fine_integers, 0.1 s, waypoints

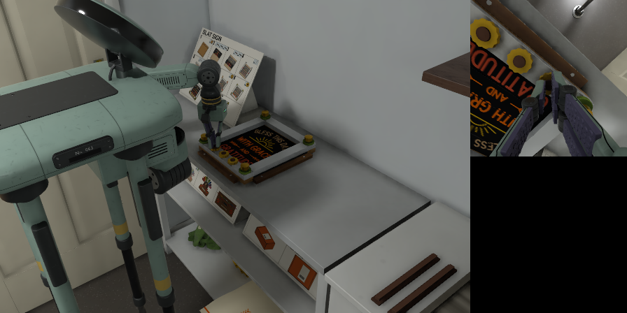R 477 137 65, 0 0 -100, -64 77 0, 8. Base. Camera -187 -972 848, 46 70 -55, 81 -58 -5
47653,13738,6458,10690,-29508,37,768,0,0,0

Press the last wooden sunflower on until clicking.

47661,13721,5423,10686,-29503,43,889,19,-25,4
